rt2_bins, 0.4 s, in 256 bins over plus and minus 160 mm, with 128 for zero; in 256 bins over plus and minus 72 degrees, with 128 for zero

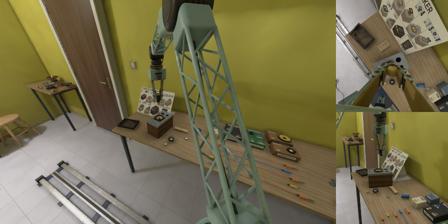R 883 -95 314, 0 0 -100, -2 -100 0, 30. Base. Head -24 32. Camera 62 174 722, 77 -34 -54, -40 -92 0

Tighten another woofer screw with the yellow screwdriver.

0 128 130 128 127 127 190 223 128 128 128 128 128
